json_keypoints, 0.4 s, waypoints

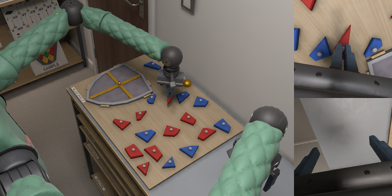R 622 -581 272, 0 0 -100, 0 100 0, 110. L 782 -33 66, 0 0 -100, -67 74 0, 6. Base. Camera 82 -834 1084, 42 58 -70, 81 -59 -1
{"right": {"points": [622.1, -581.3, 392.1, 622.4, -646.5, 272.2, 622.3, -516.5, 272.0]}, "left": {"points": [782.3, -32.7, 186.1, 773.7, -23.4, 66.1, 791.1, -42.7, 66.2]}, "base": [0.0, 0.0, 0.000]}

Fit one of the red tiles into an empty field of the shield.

{"right": {"points": [622.3, -581.2, 391.7, 622.2, -646.0, 271.7, 622.2, -516.0, 271.8]}, "left": {"points": [726.9, 12.4, 205.6, 718.1, 16.5, 85.5, 736.6, 8.7, 85.6]}, "base": [0.1, -0.3, 0.000]}
